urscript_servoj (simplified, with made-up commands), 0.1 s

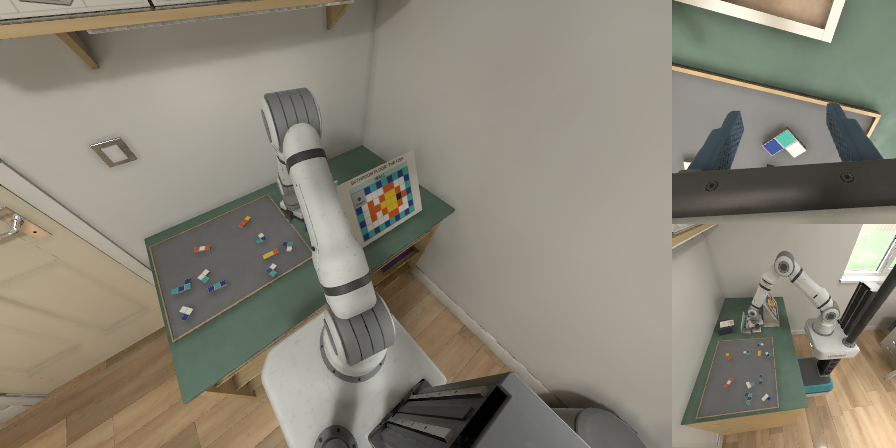R joints 12 46 108 -1 27 59, 562 -110 88, 0 -1 -100, -94 -34 0, 73. Torso joints 561. Base. Head -36 51. Camera -14 106 827, 51 -37 -78, -58 -81 0
servoj([0.2134, 0.7950, 1.8764, -0.0139, 0.4700, 1.0255])
rq_move(86)
set_torso([0.561])
set_base([0.000, 0.000, 0.0000])
set_head([-0.6211, 0.8903])

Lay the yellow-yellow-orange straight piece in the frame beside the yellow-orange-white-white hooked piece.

servoj([0.1191, 0.7799, 1.9169, -0.0002, 0.4506, 0.6830])
set_base([0.000, 0.000, -0.0001])
